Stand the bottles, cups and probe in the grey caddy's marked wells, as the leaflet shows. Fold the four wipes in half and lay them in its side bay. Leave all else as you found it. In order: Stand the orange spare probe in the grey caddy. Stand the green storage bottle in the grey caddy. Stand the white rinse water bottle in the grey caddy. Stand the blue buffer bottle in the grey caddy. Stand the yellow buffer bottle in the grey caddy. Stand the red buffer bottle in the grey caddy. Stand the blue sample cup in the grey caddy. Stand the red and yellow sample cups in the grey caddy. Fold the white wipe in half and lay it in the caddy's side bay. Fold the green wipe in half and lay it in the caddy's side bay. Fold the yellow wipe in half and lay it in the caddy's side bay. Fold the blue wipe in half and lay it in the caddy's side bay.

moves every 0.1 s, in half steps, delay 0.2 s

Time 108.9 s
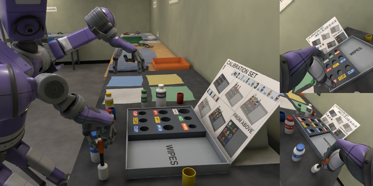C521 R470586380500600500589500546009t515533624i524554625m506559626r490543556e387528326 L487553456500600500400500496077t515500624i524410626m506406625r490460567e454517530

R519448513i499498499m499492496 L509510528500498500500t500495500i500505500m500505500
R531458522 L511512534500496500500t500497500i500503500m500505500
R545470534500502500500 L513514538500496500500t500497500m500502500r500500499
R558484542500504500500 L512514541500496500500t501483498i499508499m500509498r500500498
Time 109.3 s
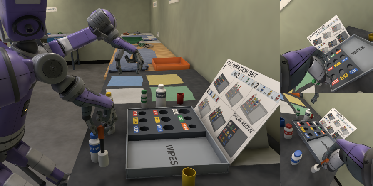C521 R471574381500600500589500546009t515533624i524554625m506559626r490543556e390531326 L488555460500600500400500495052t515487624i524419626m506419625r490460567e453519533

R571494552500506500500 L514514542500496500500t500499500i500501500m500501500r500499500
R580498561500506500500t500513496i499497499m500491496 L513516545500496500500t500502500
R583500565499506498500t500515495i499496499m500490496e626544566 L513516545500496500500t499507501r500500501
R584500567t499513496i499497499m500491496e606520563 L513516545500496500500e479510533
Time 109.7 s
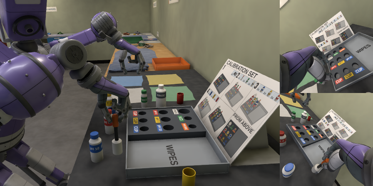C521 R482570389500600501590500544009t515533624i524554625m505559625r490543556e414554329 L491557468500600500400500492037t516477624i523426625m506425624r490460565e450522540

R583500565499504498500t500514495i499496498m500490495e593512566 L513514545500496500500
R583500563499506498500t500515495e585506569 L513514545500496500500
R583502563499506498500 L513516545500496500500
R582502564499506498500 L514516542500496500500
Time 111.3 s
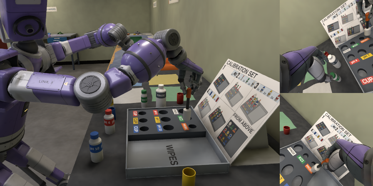C521 R545570438499600500595501532008t515533624i523554624m506559625r490543556e467551391 L501570503500600500402500481047t515484625i524423626m506422625r490460566e434533561

R515526507 L506508518
R510530503t499509497i500499500m500491496 L503504515500498500500
R504528502 L503502510
R503520500 L503502508
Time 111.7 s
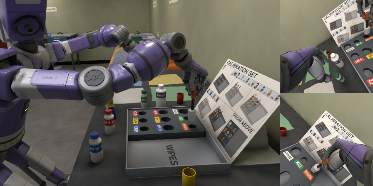C521 R551574442499600500595501530008t515533624i523554624m506559625r490543556e468550397 L503572509500600500402500480047t515484625i524423626m506422625r490460566e431534563

R502508499t499510497
hold
L500500500
R500500500
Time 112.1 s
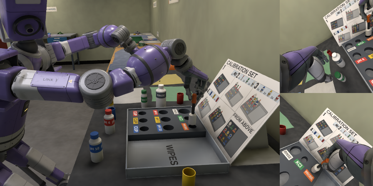C521 R551578443500600500595500530009t515533624i524555625m506559625r490543556e468552397 L504572511500600500402500479047t515484625i524423626m506422625r490460566e431535563

R500502500
R500504503499500498500
R500508503498500497500
R500510503498500497500
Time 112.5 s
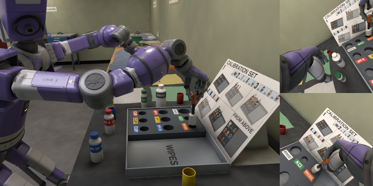C521 R551578442500600500595500530009t515533624i524555625m506559625r490543556e468552397 L504572511500600500402500479047t515484625i524423626m506422625r490460566e431535563

R501512502
R501510502499500498500
R501510502
R500510500
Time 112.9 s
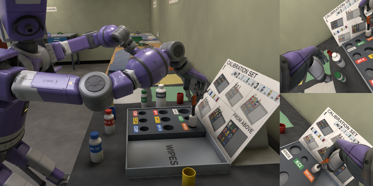C521 R552580443502600499595499530009t515533624i524555625m506559625r490543556e467554397 L504572511500600500402500479047t515484625i524423626m506422625r490460566e431535563

R500510500
R500512500
R500514500
R500518500
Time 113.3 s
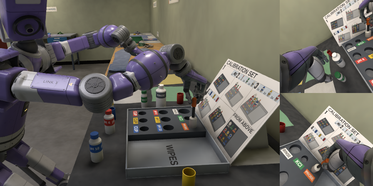C521 R552582443502600499595498530009t515533624i524555625m506559625r490543556e467555397 L504572511500600500402500479047t515484625i524423626m506422625r490460566e431535563

R500518500
R498518501
R498516501
R500514500
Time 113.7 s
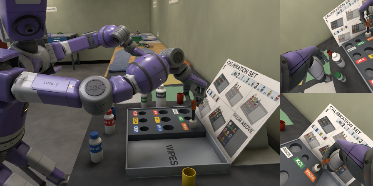C521 R552586443502600499595498530009t515533624i524555625m506559625r490543556e467557397 L504572511500600500402500479047t515484625i524423626m506422625r490460566e431535563

R502508499
hold
hold
R500502500t500507498i500499500m499494497
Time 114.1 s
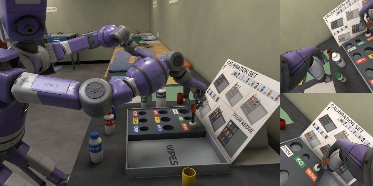C521 R552588443502600499595498530009t515533624i524555625m506559625r490543556e467558397 L504572511500600500402500479047t515484625i524423626m506422625r490460566e431535563

Rt500502499i500499500m500498499
Rt500499500i500501500m500501500
Rt500499500i500502500m501501500
Rt500498500i500503500m500502500
Rt500498500i500503500m500502500
Rt500494500i500509500m500507500r500499502
Rt500489500i500515500m500511500r500499505
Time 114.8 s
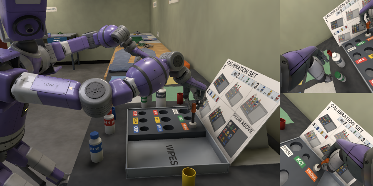C521 R552589443502600499595498530013t515531624i524556625m506561625r490543556e467558397 L504572511500600500402500479047t515484625i524423626m506422625r490460566e431535563

Rt500488500i500516500m500513500r500497506
Rt500492500i500511500r500498506
Rm500504500r500499505
hold
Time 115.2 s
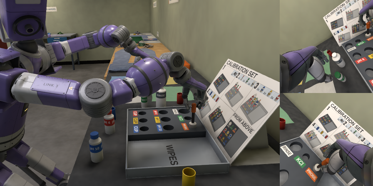C521 R552589443502600499595498530031t515523624i524568625m506570625r490542559e467558397 L504572511500600500402500479047t515484625i524423626m506422625r490460566e431535563

Rr500500502
hold
hold
R500492500 L500504500
R500484500 L500508500
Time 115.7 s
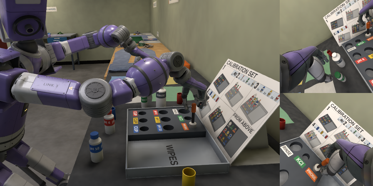C521 R552589443502600499595498530044t515517624i524576625m506576625r490540565e467558397 L504572511500600500402500479047t515484625i524423626m506422625r490460566e431535563

R500468500 L500514500
R498456501 L500518500
R497448500e507466500 L498520501
R496446495 L498522501
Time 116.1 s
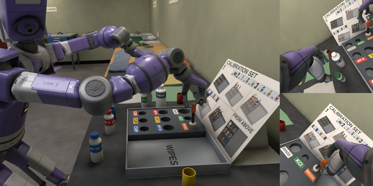C521 R552584443502600499595498530044t515517624i524576625m506576625r490540566e467557397 L504574511500600500402500479047t515484625i524423626m506422625r490460566e431535563

R491452482 L500522500500498500500
R483462467500502500500 L500522500
R472474449 L500522500
R461482434500504503500 L500522500
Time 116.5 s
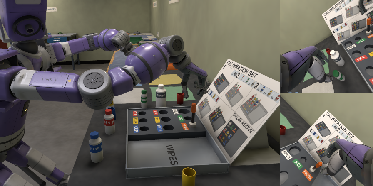C521 R550574441502600499595498530044t515517624i524576625m506576625r490540566e468551395 L504579511500600500402500478047t515484625i524423626m506422625r490460566e431537564

R454486417 L499520498
R448484406501504502500 L500520500
R444484400501504502500 L500520500
R440484398e457508408 L500522500
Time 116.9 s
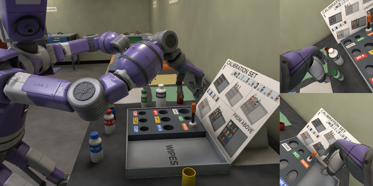C521 R542570426502600498596498528044t515517624i524576625m506576625r490540566e465554382 L504583511500600500402500478047t515484625i524423626m506422625r490460566e431539564

R441484397501504504500e452500411 L500522500
R440484395 L500522500
R441484400502504503500 L500522500
R442484398501504502500 L500522500
